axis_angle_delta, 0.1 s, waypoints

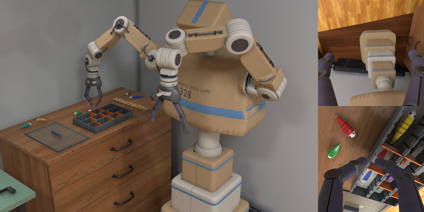R 76 -704 75, 8 4 -100, -42 91 0, 12, tips 0 -15 146, 0 14 147. L 401 81 294, 0 0 -100, 0 -100 0, 126, tips 0 75 146, 0 -74 147. Base. Camera 1347 831 856, -71 -59 -38, -64 77 0

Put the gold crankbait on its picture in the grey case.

right position: 6.2 -3.7 0.2; rotation: -0.26 0.31 0.91 29.1; gripper: 1.2; thumb: 0.0 0.0 0.0; index: 0.0 0.1 0.0
left position: 0.0 0.0 0.0; rotation: -0.93 0.36 0.04 0.1
base: 0.0 0.1 0.0
